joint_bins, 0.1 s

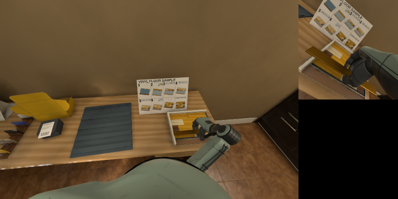R joints 31 12 116 33 -103 -43, 539 -135 981, 2 2 -100, 89 45 2, 27, tips 19 32 148, 31 78 150, 8 79 150, -13 51 67. Torso joints 705. Base. Head 23 49. Camera 102 30 1683, 61 26 -75, 39 -92 0

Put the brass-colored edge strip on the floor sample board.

130 125 120 128 137 120 28 128 128 128 128 128 128 128 128 128 128 128 128 128 128 128 128 128 128
